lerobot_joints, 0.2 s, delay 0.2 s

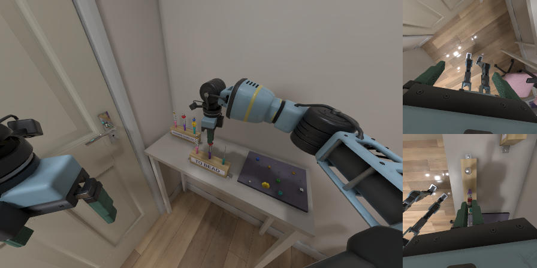R joints 116 25 -83 69 -93 97 168, 616 -174 978, 0 0 -100, 83 -56 0, 11. L joints 154 44 -99 130 123 -87 83, 329 160 1097, 0 0 -100, 0 -100 0, 110. Torso joints 416. Base. Camera 193 -22 1337, 78 -20 -60, -25 -97 0
{"right_j1.pos": 115.6, "right_j2.pos": 24.8, "right_j3.pos": -82.7, "right_j4.pos": 69.0, "right_j5.pos": -92.8, "right_j6.pos": 96.8, "right_j7.pos": 167.8, "right_grip.pos": 10, "left_j1.pos": 154.1, "left_j2.pos": 44.1, "left_j3.pos": -98.8, "left_j4.pos": 130.3, "left_j5.pos": 122.7, "left_j6.pos": -86.8, "left_j7.pos": 83.2, "left_grip.pos": 100, "t1.pos": 415.7, "forward.pos": 0.0, "left.pos": 0.0, "turn_left.pos": 0.0}

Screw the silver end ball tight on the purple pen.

{"right_j1.pos": 115.6, "right_j2.pos": 24.8, "right_j3.pos": -82.7, "right_j4.pos": 69.0, "right_j5.pos": -92.8, "right_j6.pos": 96.8, "right_j7.pos": 167.3, "right_grip.pos": 16, "left_j1.pos": 154.1, "left_j2.pos": 44.1, "left_j3.pos": -98.8, "left_j4.pos": 130.3, "left_j5.pos": 122.7, "left_j6.pos": -86.8, "left_j7.pos": 83.2, "left_grip.pos": 100, "t1.pos": 415.7, "forward.pos": 0.0, "left.pos": 0.0, "turn_left.pos": 0.0}
